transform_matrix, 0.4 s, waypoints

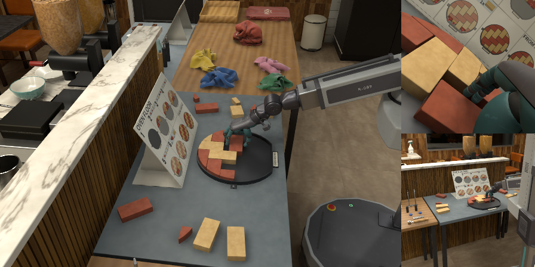R 652 174 830, 11 3 -99, 97 23 11, 61, tips 15 9 122, 23 85 123, 6 85 123, -8 29 72, -18 31 64. Base. Camera 346 1320 1745, 30 -75 -59, -93 -36 -2
matrix: -0.232 0.966 0.110 0.652 0.973 0.230 0.032 0.174 0.005 0.114 -0.993 0.830; gripper: 0.061; thumb: 0.015 0.009 0.122; index: 0.023 0.085 0.123; middle: 0.006 0.085 0.123; ring: -0.008 0.029 0.072; little: -0.018 0.031 0.064
base: 0.000 0.000 0.000

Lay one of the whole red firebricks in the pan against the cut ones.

matrix: -0.232 0.935 0.270 0.661 0.973 0.222 0.068 0.177 0.004 0.278 -0.961 0.838; thumb: 0.015 0.010 0.122; index: 0.024 0.085 0.123; middle: 0.006 0.086 0.123; ring: -0.008 0.031 0.076; little: -0.017 0.032 0.066
